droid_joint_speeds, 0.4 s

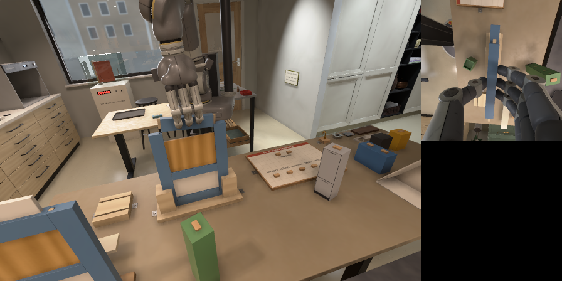R joints 0 12 10 100 -24 85 -40, 537 84 352, -5 4 -100, 91 42 -3, 13, tips 0 -19 175, 30 17 178, 0 17 178, -30 17 178. Torso joints 884. Base. Camera 1051 260 554, -86 -19 -47, -16 98 -9

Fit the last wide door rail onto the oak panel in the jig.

[0.08, 0.06, -0.02, 0.02, 0.16, -0.03, -0.14, 1.00, 0.000, 0.000, 0.000, 0.000, 0.000, 0.000, 0.000, 0.000, 0.000, 0.000, 0.000, 0.000, 0.000, 0.000, 0.000, 0.000]
